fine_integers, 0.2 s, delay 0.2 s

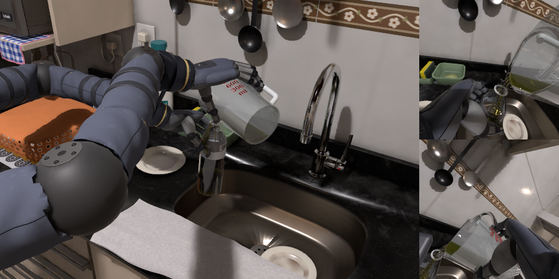R 656 193 310, 56 12 -82, 78 25 57, 93, tips 15 -7 124, 20 103 125, 4 99 126, -13 95 122, -28 97 106. L 633 273 152, 57 -51 -64, -64 -77 4, 56, tips 17 -8 124, 21 -79 125, 4 -78 126, -13 -75 121, -27 -73 109. Camera 445 -491 635, 20 84 -51, 98 -21 3
65553,19298,31007,15942,21461,6280,9315,1477,-732,12411,2039,10282,12509,383,9886,12582,-1252,9538,12157,-2778,9716,10602,63293,27317,15241,24360,-8580,11168,5560,1700,-794,12441,2141,-7885,12546,351,-7822,12568,-1261,-7456,12117,-2726,-7265,10916

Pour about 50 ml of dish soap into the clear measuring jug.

65793,18542,29931,16972,21821,7548,7770,1503,2255,12620,2010,9378,12714,451,9040,12592,-1200,9174,12221,-2774,9792,10589,63277,27308,15300,24358,-8579,11169,4082,1723,-3889,11942,2095,-6185,12246,434,-6810,12361,-1242,-7217,12090,-2719,-7251,10916
